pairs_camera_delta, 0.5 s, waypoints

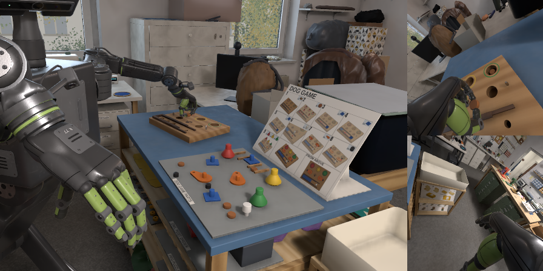R -142 113 436, -4 93 36, 97 12 -22, 96, tips 15 -12 123, 21 106 124, 4 106 125, -13 107 122, -28 104 102. L -71 -85 1470, -4 93 36, -63 25 -74, 9, tips 17 -29 106, 18 -63 107, 7 -43 69, -10 -41 61, -21 -40 55. Base. Camera 526, 4 -93 -36

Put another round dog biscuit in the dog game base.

R: position x=+0 y=+0 z=+0 | L: position x=-47 y=-34 z=+102 rotation rx=+0.6 ry=-11.4 rz=-4.4 grip=-2 thumb thumb_x=+1 thumb_y=-1 thumb_z=+0 index index_x=+0 index_y=+3 index_z=-1 middle middle_x=+0 middle_y=+0 middle_z=+0 ring ring_x=+0 ring_y=+0 ring_z=+0 little little_x=+0 little_y=+0 little_z=+0 | base forward=+0 left=+0 turn_left=+0.0
